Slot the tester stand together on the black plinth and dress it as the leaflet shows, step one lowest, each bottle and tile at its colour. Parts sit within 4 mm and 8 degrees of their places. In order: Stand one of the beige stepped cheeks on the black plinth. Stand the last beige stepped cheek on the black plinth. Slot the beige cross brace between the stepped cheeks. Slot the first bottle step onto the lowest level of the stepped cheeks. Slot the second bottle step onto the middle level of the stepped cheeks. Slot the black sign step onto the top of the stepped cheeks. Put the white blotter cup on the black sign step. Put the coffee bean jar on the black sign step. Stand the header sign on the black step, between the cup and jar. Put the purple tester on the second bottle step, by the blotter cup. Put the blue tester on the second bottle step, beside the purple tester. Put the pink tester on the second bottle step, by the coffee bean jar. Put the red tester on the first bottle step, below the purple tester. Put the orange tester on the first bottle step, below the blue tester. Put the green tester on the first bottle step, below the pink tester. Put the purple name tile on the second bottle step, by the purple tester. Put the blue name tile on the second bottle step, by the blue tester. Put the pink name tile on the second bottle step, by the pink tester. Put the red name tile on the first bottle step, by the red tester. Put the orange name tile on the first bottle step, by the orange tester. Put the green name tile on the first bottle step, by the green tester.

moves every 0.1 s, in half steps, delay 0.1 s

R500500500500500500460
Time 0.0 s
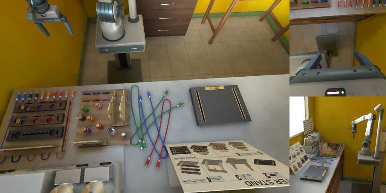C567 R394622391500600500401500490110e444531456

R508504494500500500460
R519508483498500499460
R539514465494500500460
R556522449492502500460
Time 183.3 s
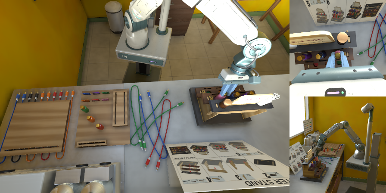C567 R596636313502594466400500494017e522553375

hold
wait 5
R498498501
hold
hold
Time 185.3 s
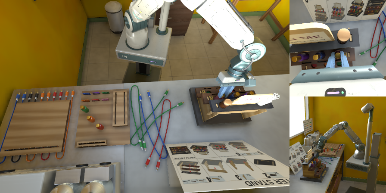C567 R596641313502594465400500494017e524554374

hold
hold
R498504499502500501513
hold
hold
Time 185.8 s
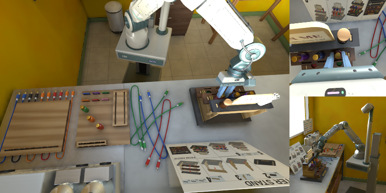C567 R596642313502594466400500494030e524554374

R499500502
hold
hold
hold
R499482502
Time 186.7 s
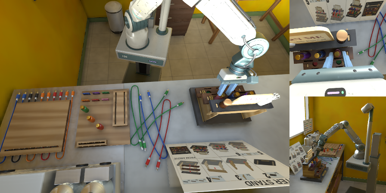C567 R593635314502594466400500493030e519550377

R399500482
R390512477e438474514
R391514475e440478514
R390514477e446480516
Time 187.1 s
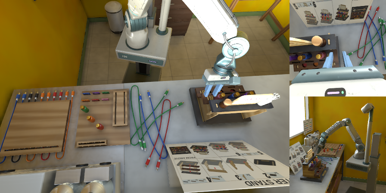C567 R572635310502594466400500494030e506544381

R389512479
R390512477
R390514477
R390516477
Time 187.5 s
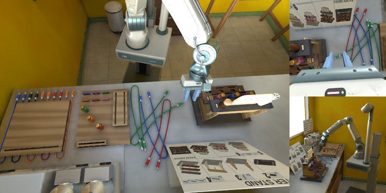C567 R549637305503594466400500493030e496540385

R390514477
R390514477
R390516477
R390516477
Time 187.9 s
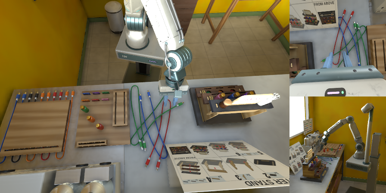C567 R526641300503594466400500493030e488539387

R390514477
R390516477e450508494
R392516478e446512491
R390516477
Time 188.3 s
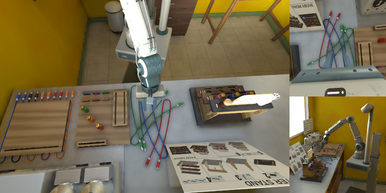C567 R504644296503594466400500493030e478541386

R390516477
R390518477
R390518477
R392518478
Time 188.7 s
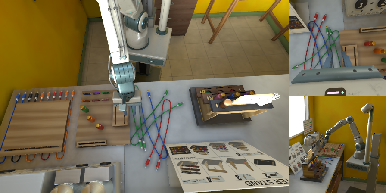C567 R481647291503594466400501493030e466544384

R392516478499500502500
R390516477
R392518478
R404522481
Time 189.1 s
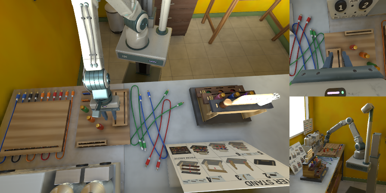C567 R458651286502594466400500493030e454550381

R422524482
R452528486e465530486
R477530492
R495520495
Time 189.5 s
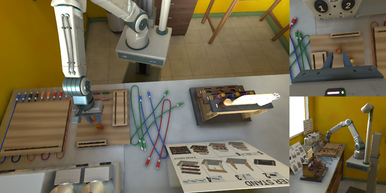C567 R444657283503594466400500493030e447557378

R501506498500500500500
hold
R500500500
hold
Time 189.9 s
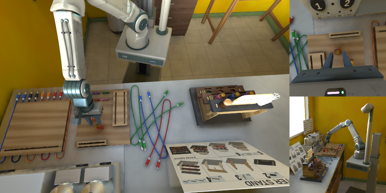C567 R444658283503594466400500493030e446557378

hold
hold
R501510498
R503522497
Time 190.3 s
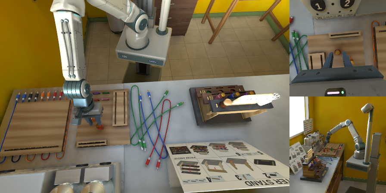C567 R444659282502594466400500493030e446557377

R504532495
R502536494
R501532496
R499526496
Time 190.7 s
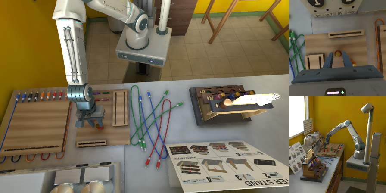C567 R444666281503594466400500493030e446561374

R501512498
hold
hold
R500500500500500500470
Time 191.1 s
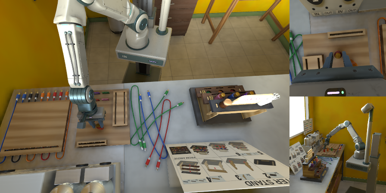C567 R444667281502594466400500493030e446561373

hold
hold
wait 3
R504482501
R511464505
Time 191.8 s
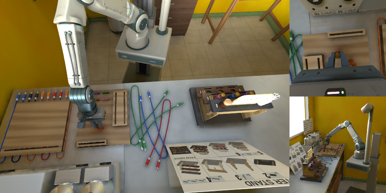C567 R444666281503594466400500493017e446561373

R536452519
R565452533
R591458540
R600466543
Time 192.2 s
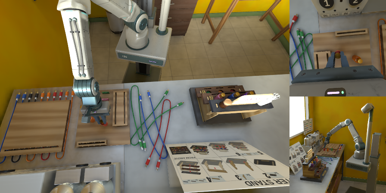C567 R456657287502594466400500493017e454552379

R606476542
R609482541
R611488542501500498500
R609490541
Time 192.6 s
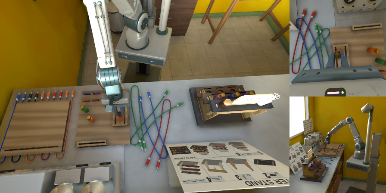C567 R479653295502594466400500493017e468544384

R609490539
R611488540
R611488540e551484519
R611488540
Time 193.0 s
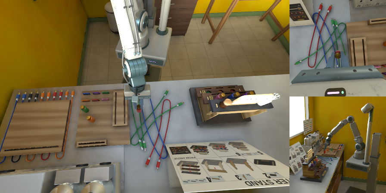C567 R502651304502594466400500493017e481539389

R609490539
R611490540
R611490542
R609490541
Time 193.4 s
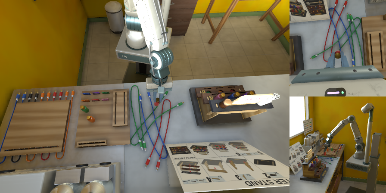C567 R525649312502594466400500494017e491537392

R611490540
R611488540
R611488540
R609490539
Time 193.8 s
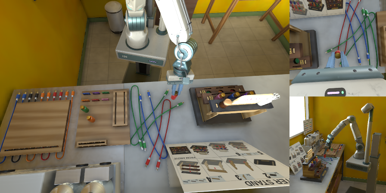C567 R548646320502594466400500494017e500538392

R609490539
R611490540
R611488540e543516481
R611490540
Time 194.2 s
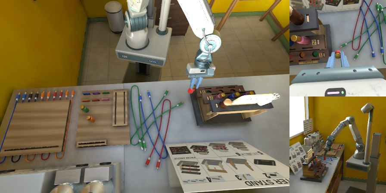C567 R571644329502594466400500494017e509540390

R611492535
R614494530
R615496518
R616498508
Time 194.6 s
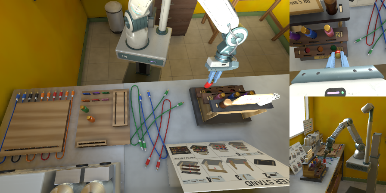C567 R595643335502594466400500494017e522546385

R617502498
R615504489
R606506484
R594508483
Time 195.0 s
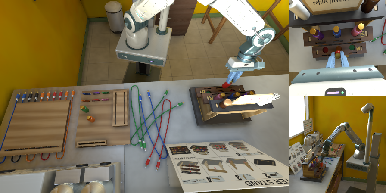C567 R619644333502594467400499494017e539559379

R570512487
R546518490
R522522496
R509524498
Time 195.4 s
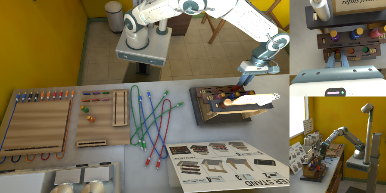C567 R630647331502594466400500494017e548568377

R502516499
R500506500
hold
hold
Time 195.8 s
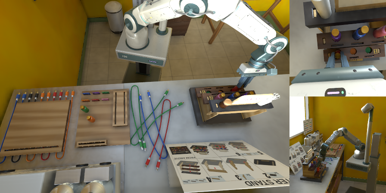C567 R630650331502594466400500493017e549569377

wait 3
R499506498
R499512496
R499516496
R500516500e500508492
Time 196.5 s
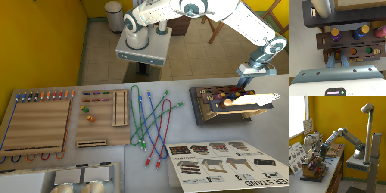C567 R630651330502594466400500493017e549570376

R499518502
R498518499
R500512500
hold
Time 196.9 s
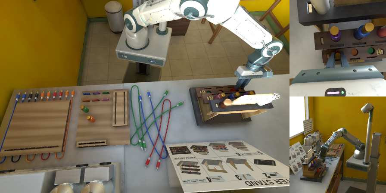C567 R630655330502594466400500493017e549571375

hold
R500504500500500500513
hold
hold
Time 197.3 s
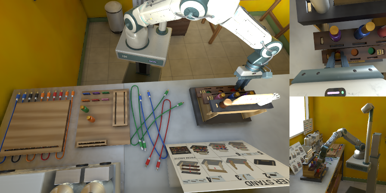C567 R630655330502594466400500494030e549571375

hold
hold
hold
R499480504
R494460507
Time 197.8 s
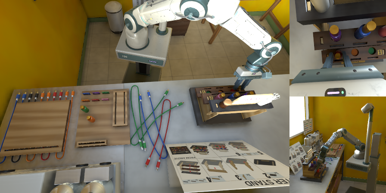C567 R630654330502594466400500494030e549571375

R468450503
R438458497
R408474487
R391492482
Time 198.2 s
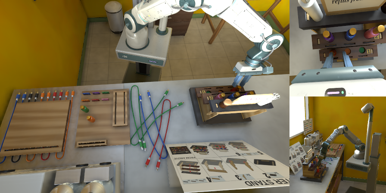C567 R619646330503594466400500493030e539561377

R382502477
R383504480e422454505
R383504480
R383504480
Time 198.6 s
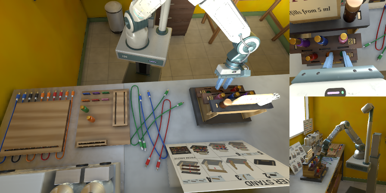C567 R595647326503594466400500493030e523550379

R384502478
R384502478
R384504478
R384504478
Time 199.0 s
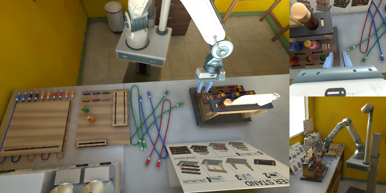C567 R570647321503594466400500493030e509543384

R384504478
R384504478
R384504478
R384504478
